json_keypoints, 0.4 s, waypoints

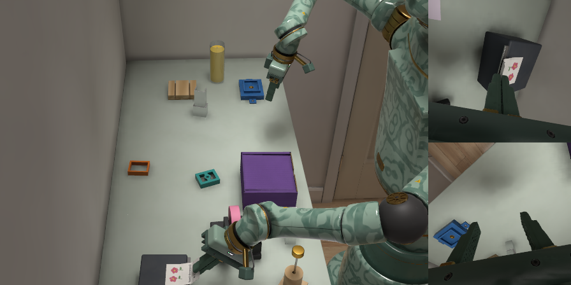R 420 -267 162, 16 -6 -99, 42 91 1, 62. L 668 333 104, 65 -3 -76, 76 -4 65, 0. Base. Camera 686 1130 1170, -5 -76 -65, -100 6 0
{"right": {"points": [400.3, -259.8, 280.7, 402.4, -304.7, 162.0, 436.8, -229.7, 162.9]}, "left": {"points": [590.7, 336.6, 195.0, 676.1, 332.2, 110.1, 660.7, 333.0, 97.1]}, "base": [0.0, 0.0, 0.000]}

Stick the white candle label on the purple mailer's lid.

{"right": {"points": [400.1, -259.9, 280.8, 402.3, -304.8, 162.1, 436.7, -229.8, 163.0]}, "left": {"points": [549.3, 316.0, 335.0, 634.5, 311.4, 250.0, 619.2, 312.1, 237.0]}, "base": [0.1, 0.0, 0.000]}
